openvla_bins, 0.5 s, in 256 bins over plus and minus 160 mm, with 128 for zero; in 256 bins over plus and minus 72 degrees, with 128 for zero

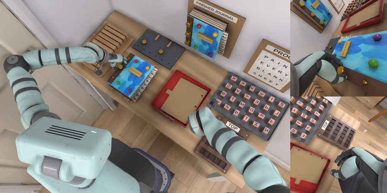R 180 97 876, -29 -28 91, 47 79 39, 20, tips 13 23 104, 20 56 105, 5 56 105. L -123 -148 1121, 10 37 92, -92 38 -5, 26, tips 13 -20 104, 20 -58 105, 5 -59 105. Base. Camera 1029, -12 -36 -92

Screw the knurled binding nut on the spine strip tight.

128 128 128 128 128 128 64 128 128 128 128 128 128 128 128 128 129 127 128 116 91 33 66 128 124 128 128 131 128 128 131 128 128 128 128
